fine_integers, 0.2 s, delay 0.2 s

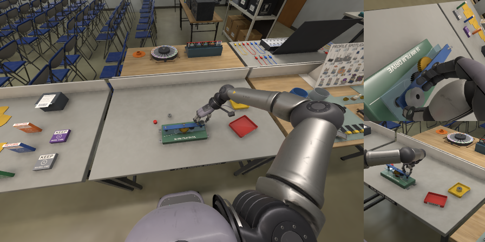R 479 -172 905, 0 0 -100, -11 99 0, 34, tips 12 17 104, 20 63 105, 6 63 105, -8 34 55. Base. Head -8 55. Camera 122 -12 1450, 57 -8 -82, -14 -99 0
47879,-17245,90526,1795,-31329,20,3371,1250,1657,10443,1964,6283,10526,567,6293,10492,-816,3401,5517,0,0,0,-1380,9596

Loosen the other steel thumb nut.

47905,-17432,90316,1800,-31329,12,2630,1250,2107,10443,1964,5833,10526,567,5893,10492,-820,3444,5466,-2,-21,-2,-1366,9576
